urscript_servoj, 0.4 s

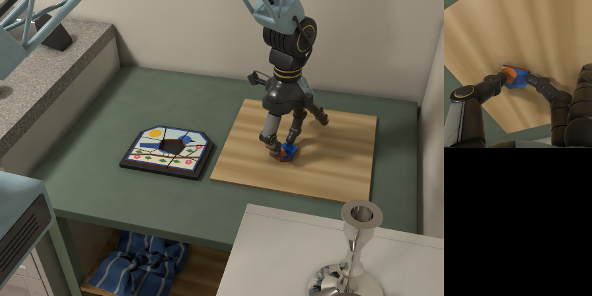R joints 29 55 1 91 -2 34 -3, 697 -347 821, -1 -1 -100, 92 -40 0, 32, tips 0 -32 176, 30 115 165, 0 24 179, -30 119 162. Torso joints 566. Camera -246 -537 1587, 73 27 -63, 32 -95 -3
servoj([0.5046, 0.9602, 0.0140, 1.5912, -0.0413, 0.5939, -0.0475])
rq_move(201)
set_thumb([0.000, -0.032, 0.176])
set_index([0.030, 0.115, 0.165])
set_middle([0.000, 0.024, 0.179])
set_ring([-0.030, 0.119, 0.162])
set_torso([0.566])

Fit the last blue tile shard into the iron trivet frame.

servoj([0.5132, 0.9348, 0.0271, 1.6071, -0.0437, 0.6068, -0.0681])
rq_move(225)
set_thumb([0.000, -0.023, 0.174])
set_index([0.030, 0.107, 0.171])
set_middle([0.000, 0.010, 0.174])
set_ring([-0.030, 0.109, 0.169])
